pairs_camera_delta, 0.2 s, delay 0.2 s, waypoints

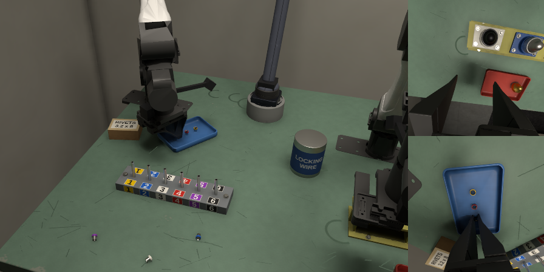R -63 -6 961, 0 80 59, 66 45 -60, 9. L 288 122 612, 0 79 62, 94 21 -26, 75. Camera 577, 0 -81 -59

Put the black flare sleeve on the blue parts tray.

R: position x=+0 y=+1 z=+1 rotation rx=-0.1 ry=+0.1 rz=+0.2 grip=+11 | L: position x=+0 y=+0 z=+0
